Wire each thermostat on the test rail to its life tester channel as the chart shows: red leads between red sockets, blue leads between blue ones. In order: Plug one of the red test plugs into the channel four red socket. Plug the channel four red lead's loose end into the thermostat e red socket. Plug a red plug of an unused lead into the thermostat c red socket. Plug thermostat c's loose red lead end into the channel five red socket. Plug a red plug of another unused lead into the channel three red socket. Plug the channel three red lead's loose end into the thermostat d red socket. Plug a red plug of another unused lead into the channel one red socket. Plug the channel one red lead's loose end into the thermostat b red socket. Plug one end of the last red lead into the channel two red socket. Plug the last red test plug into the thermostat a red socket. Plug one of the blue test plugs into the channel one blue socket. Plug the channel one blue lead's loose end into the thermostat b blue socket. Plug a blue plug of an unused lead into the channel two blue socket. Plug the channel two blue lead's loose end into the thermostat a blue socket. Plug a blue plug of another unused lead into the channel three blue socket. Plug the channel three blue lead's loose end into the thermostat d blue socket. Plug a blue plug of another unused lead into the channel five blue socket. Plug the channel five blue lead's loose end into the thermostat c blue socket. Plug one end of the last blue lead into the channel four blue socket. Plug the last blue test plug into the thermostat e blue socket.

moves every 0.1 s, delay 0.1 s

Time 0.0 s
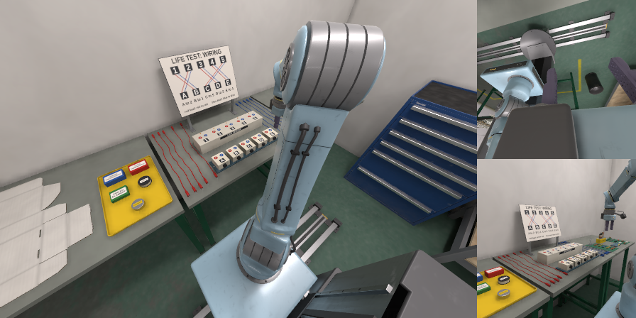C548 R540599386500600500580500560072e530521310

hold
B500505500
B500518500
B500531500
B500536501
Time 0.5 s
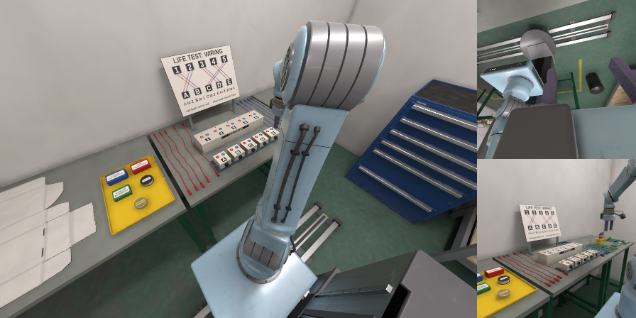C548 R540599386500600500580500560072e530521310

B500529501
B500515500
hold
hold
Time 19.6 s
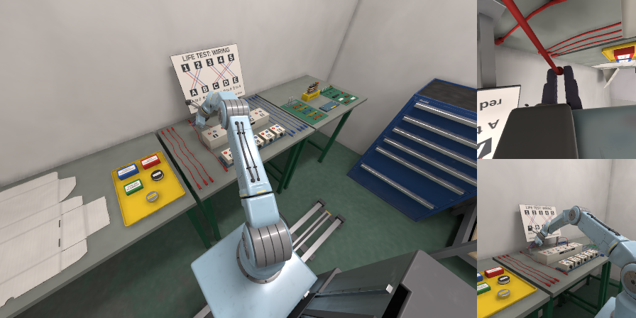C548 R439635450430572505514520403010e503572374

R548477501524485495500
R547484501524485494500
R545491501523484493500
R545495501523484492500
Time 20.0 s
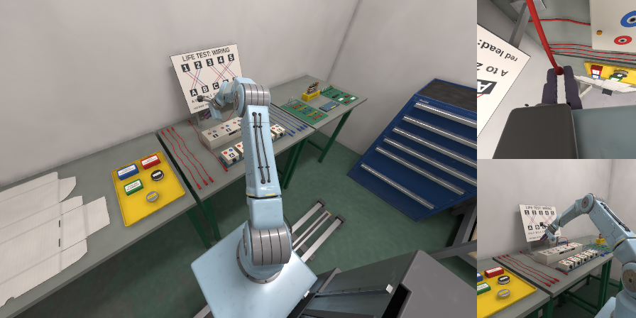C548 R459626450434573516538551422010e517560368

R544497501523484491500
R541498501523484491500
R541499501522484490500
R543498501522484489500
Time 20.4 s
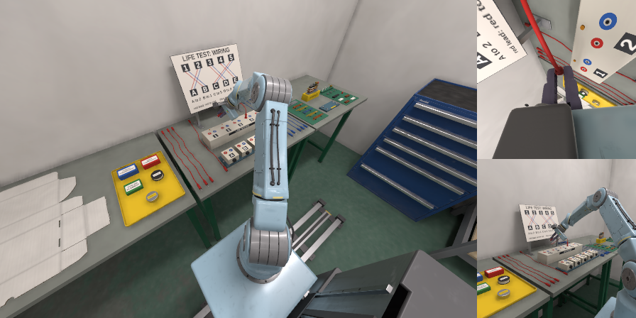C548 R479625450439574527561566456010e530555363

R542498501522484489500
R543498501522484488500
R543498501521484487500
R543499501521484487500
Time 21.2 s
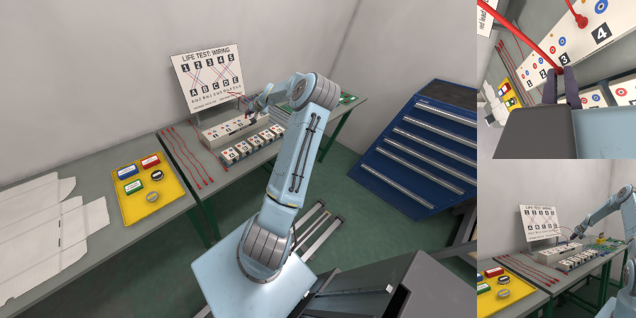C548 R518624451450573547587538532010e558553353

R559500501518486484500
R560503501515487486500
R556509500511490489500
R545516500508494492500
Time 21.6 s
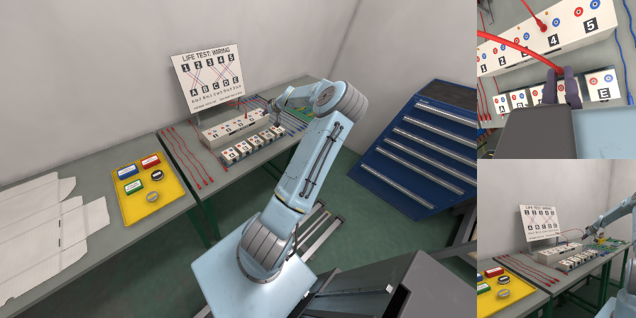C548 R544625452456571555583508556010e573559348

R527524500504497496500
R511528500
R503525501
R501517500
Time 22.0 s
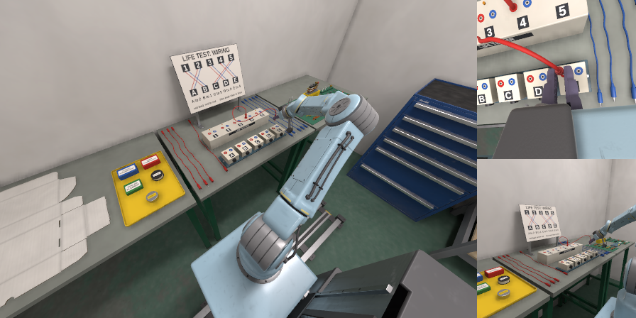C548 R554635452457570557580501559010e580566349

R500508500
hold
hold
hold
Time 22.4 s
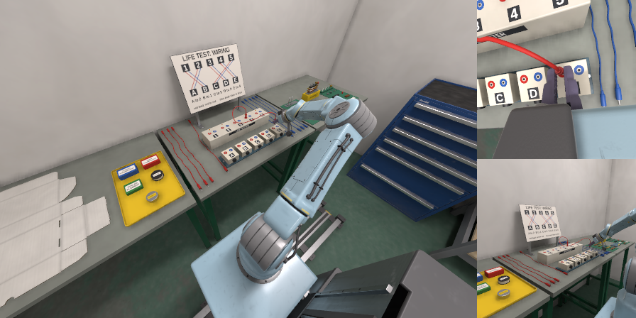C548 R554639452458570557581501559010e581567349

hold
hold
hold
R500506500501500499500
R499511499
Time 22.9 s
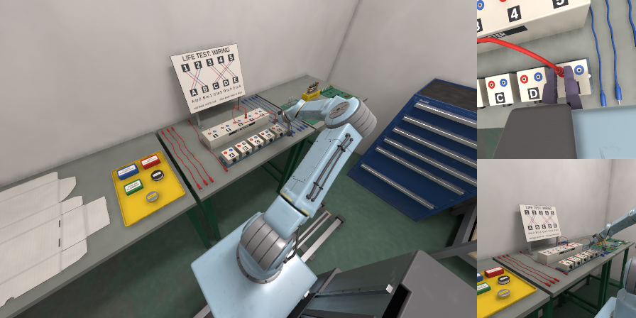C548 R554639452458570557581500559010e581568349

R499511499
R500509500
R501509500
R500508500
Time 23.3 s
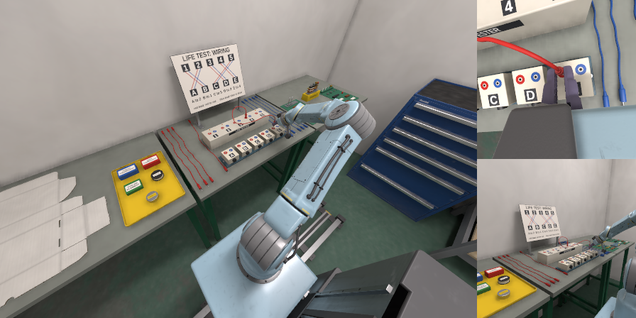C548 R554643452458570558581499559010e582570350

R500507500
R499507500
hold
R499504501500500500500
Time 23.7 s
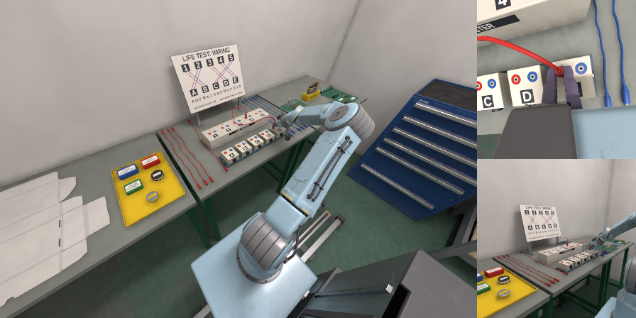C548 R554646452458570558581499559010e583572351

hold
hold
R499504501
R499507501
R499510501
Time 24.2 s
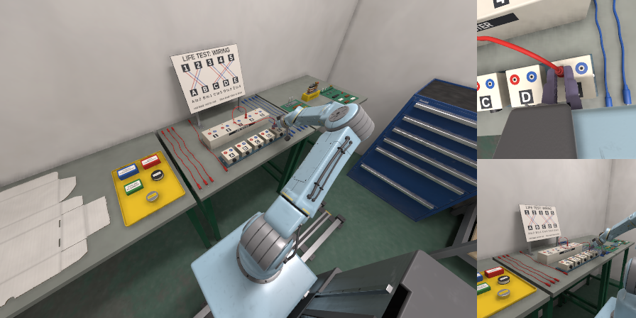C548 R554646452459570558581499559010e583572351

R499512501
hold
R499506501
R500502500
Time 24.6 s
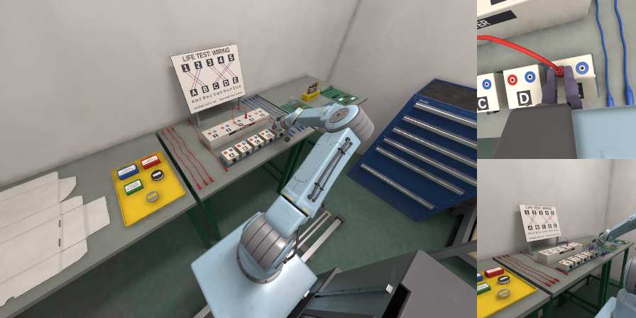C548 R554648452458569559581499559010e584573351

R500499500
R499498500
hold
hold
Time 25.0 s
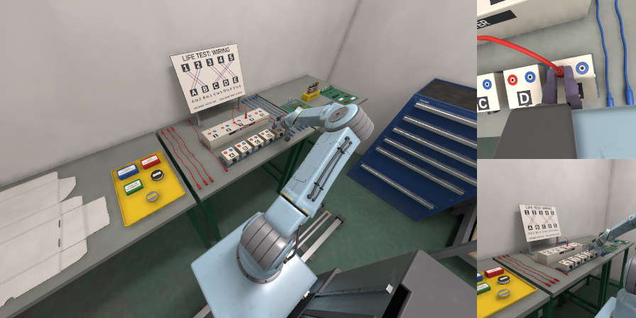C548 R554648451459570558581499559010e583572351

R500498500500500500510
hold
hold
hold
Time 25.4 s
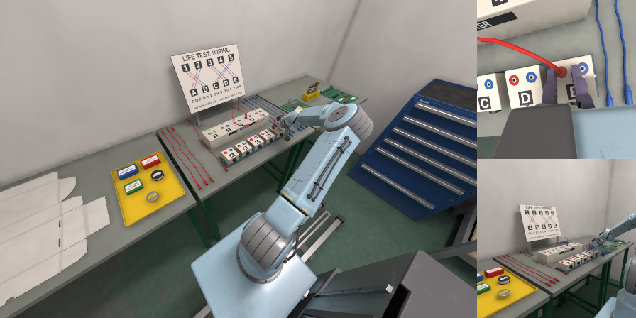C548 R554647452459570558581499559021e583572351

R501496498
R503488493
R504476490
R505466491
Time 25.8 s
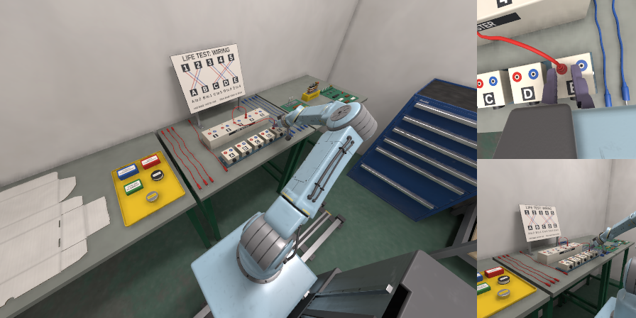C548 R555642449459570558581499559021e583568348

R505456494500500498500
R504448496499501494500
R502443497499502489500
R500438498499504485500
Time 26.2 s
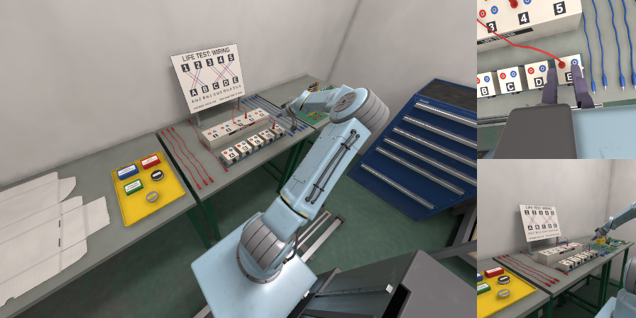C548 R557619447466574558581492558021e573552341

R492445493498507483500
R479453486498509481500
R469467479498510482500e441463479
R464482475497512484500e449472479
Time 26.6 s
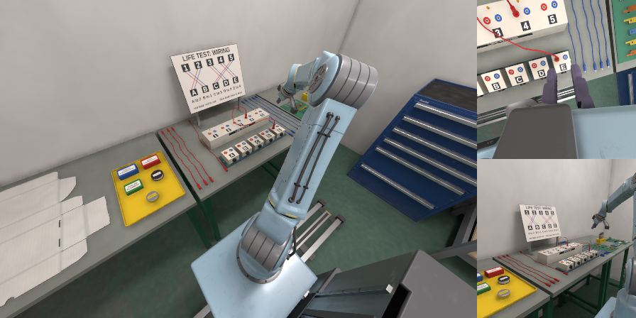C548 R549599441494581559583471548021e548534333

R463494473496513487500e455480482
R459500472494515489500e462486486
R456502469492517491512e466491490
R453507467489519495500e470496497
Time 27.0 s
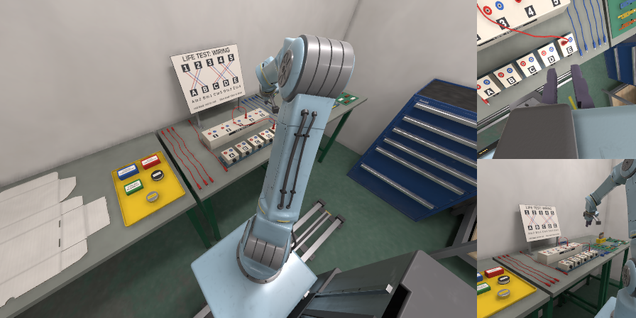C548 R531597428520584550587461531023e530527327

R450512465485521499500
R449518464481521504500
R451523465478519507500
R454527467475517509500
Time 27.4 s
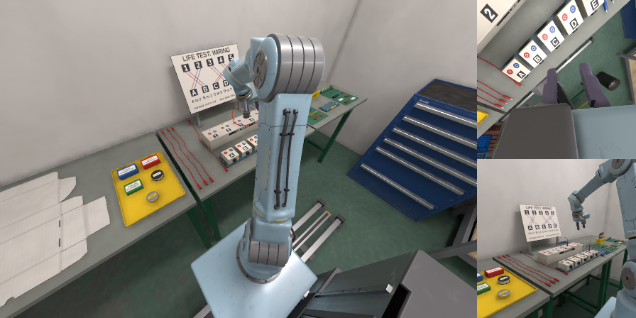C548 R510604413527594519595470512033e521528330

R454530467473515511500
R456533469473513512500
R457537469473511512500e499523536
R463544473474509511500
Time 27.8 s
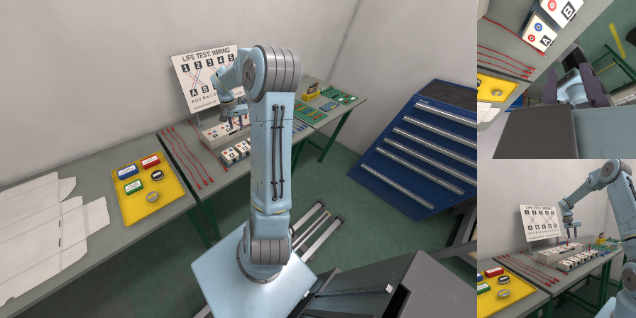C548 R491617399511597477599489501033e518536343

R472551478477507510500
R480551483482504508500
R488546485488502505500
R495536487494501502500
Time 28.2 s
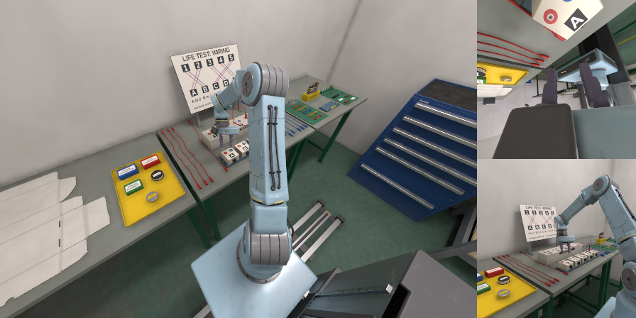C548 R482639391498588452600499495033e518548358

R498526489
R500517493
R500507497
hold
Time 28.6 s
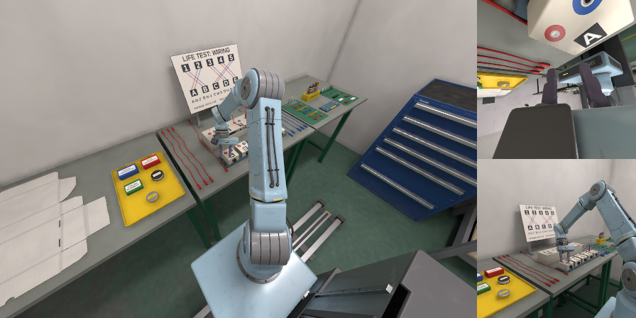C548 R481646388498587450600500495033e517551360

hold
R500501499500501501503
R500510494500503501500
R501518489500505500500
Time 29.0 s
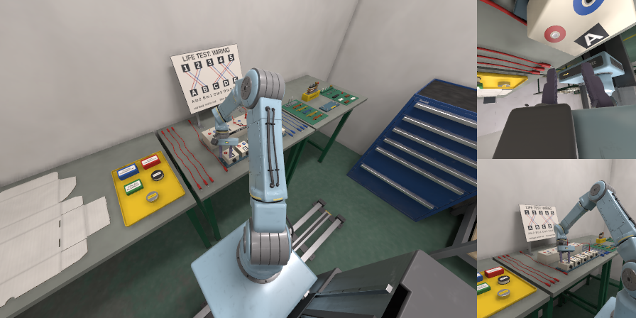C548 R481648387496587451600500492036e518551360

R500522486500506500500
R500522486500506500500
R500520488500504500500e503507506
R499518491
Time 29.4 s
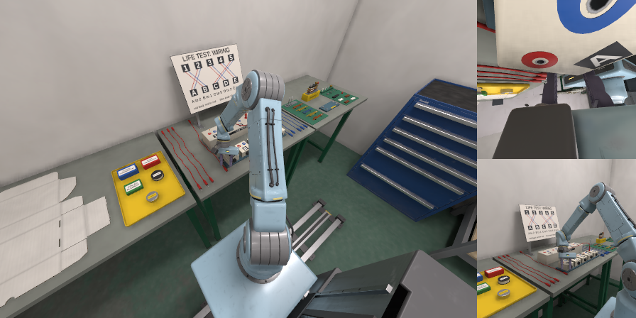C548 R481658381492587451599500484036e519553362

R499513495
R499509497
R500505498
hold
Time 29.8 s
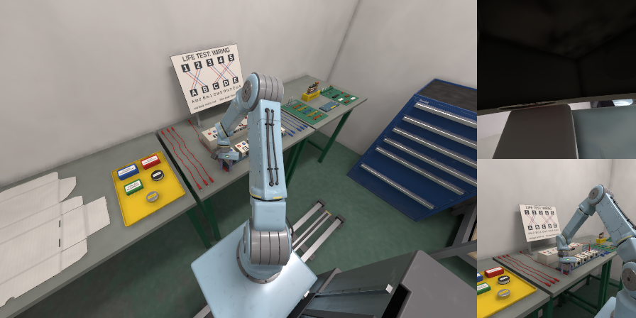C548 R481661380492587452599500484036e518555364

R500503498499500500464
hold
hold
hold
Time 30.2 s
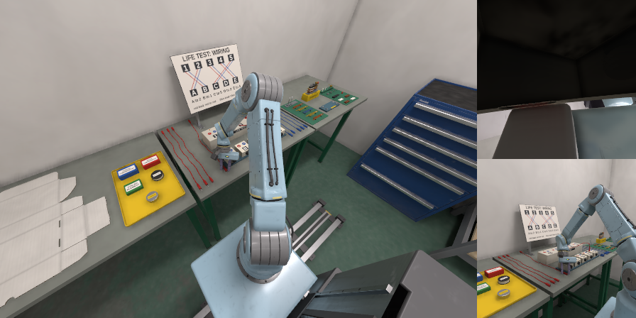C548 R481661380492588452599500484017e518554364

hold
hold
hold
hold
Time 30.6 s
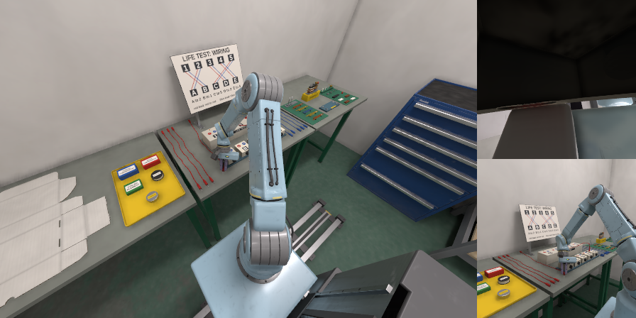C548 R481661380492587452599500484010e518554364

R500502499498500500510
hold
hold
hold
R499501499
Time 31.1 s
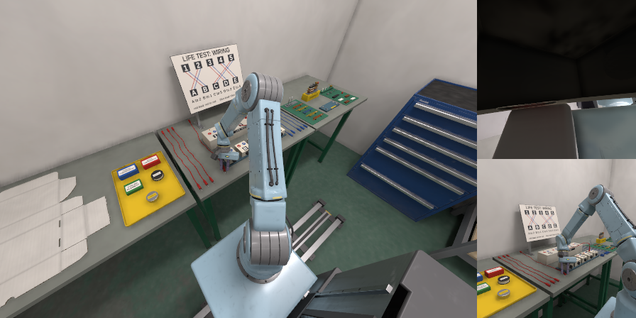C548 R481661380492587452599500484021e518555364

R499499499
R499498500
R500498503
R500500504
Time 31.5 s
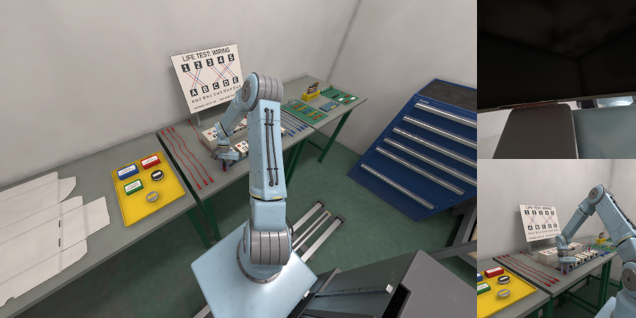C548 R481661380492587451599500484021e518555364

R500502502
R500504502
hold
R501505502500499501479
